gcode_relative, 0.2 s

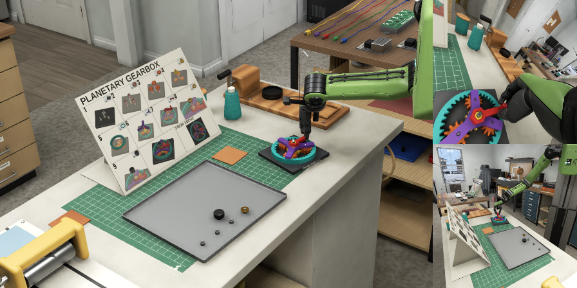R 392 -499 63, 0 0 -100, 21 -98 0, 11, tips 16 34 125, 25 60 126, 6 60 125, -10 42 57. Base. Camera 203 1201 1060, 23 -83 -52, -97 -23 -6

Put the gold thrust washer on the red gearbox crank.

G91 G1 X0.0 Y0.0 Z0.0 A0.0 B0.0 C0.0 S25.5
M100 (thumb) -0.1 -5.8 0.0
M100 (index) -1.0 4.8 -0.2
M100 (middle) 0.0 3.9 0.0
M100 (ring) 0.0 -0.9 4.2
